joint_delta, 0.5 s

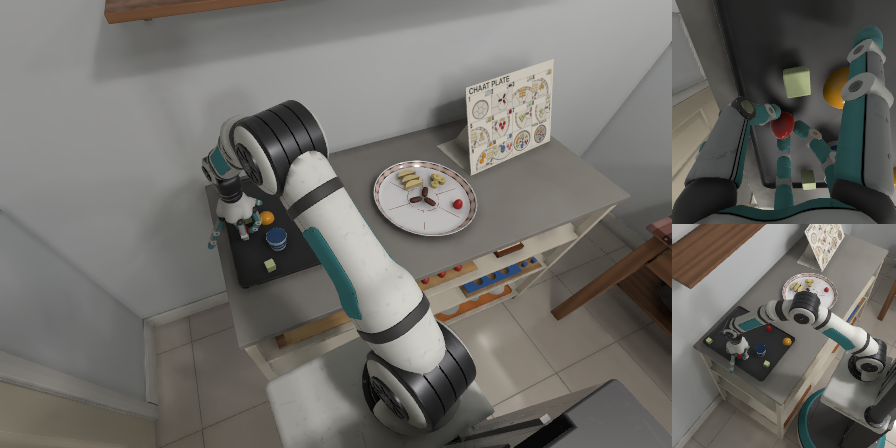R joints -15 48 85 0 46 165, 651 160 869, 0 0 -100, -87 -50 0, 25, tips 0 -20 146, 102 -33 138, 11 16 147, -13 17 146, -101 -32 139. Torso joints 700. Base. Camera 11 156 1639, 55 -26 -79, -43 -90 0

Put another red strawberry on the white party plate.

R533419546500535467485t500510495i491503505m495493496r505493496l506502504 B500500500
